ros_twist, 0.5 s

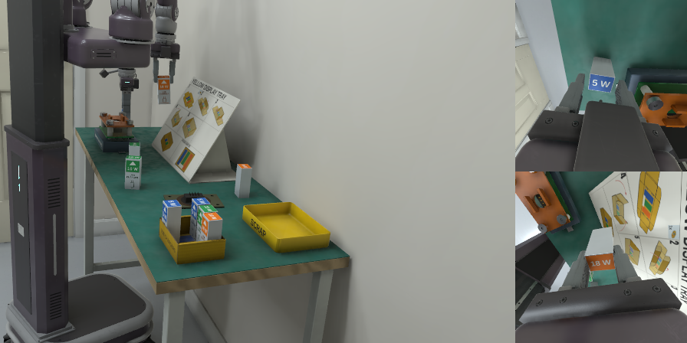R 268 -57 1070, 0 0 -100, 87 -49 0, 42. L 305 242 905, 1 0 -100, -46 -89 0, 55. Base. Camera -790 -1592 1367, 68 67 -31, 72 -69 10

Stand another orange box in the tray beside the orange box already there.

right_twist: {linear: {x: 0.000, y: 0.000, z: 0.000}, angular: {x: 0.00, y: 0.00, z: 0.00}}
right_gripper: {position: 0.040}
left_twist: {linear: {x: 0.001, y: 0.000, z: -0.036}, angular: {x: 0.00, y: 0.01, z: 0.00}}
left_gripper: {position: 0.052}
cmd_vel: {linear: {x: 0.000, y: 0.000}, angular: {z: 0.000}}
